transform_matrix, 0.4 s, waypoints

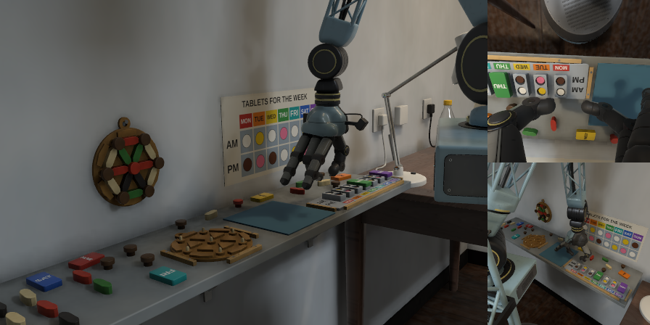R 426 -224 68, 3 -2 -100, 35 94 -1, 42, tips 0 -34 158, 30 125 157, 0 31 161, -30 125 157. Camera 169 947 340, 37 -91 -19, -93 -37 -4
matrix: -0.938 0.345 0.035 0.426 0.345 0.938 -0.024 -0.224 -0.041 -0.010 -0.999 0.068; gripper: 0.042; thumb: 0.000 -0.034 0.158; index: 0.030 0.125 0.157; middle: 0.000 0.031 0.161; ring: -0.030 0.125 0.157

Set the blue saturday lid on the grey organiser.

matrix: -0.927 0.369 0.064 0.501 0.368 0.930 -0.018 -0.074 -0.067 0.007 -0.998 0.068; thumb: 0.000 -0.034 0.159; middle: 0.000 0.031 0.160
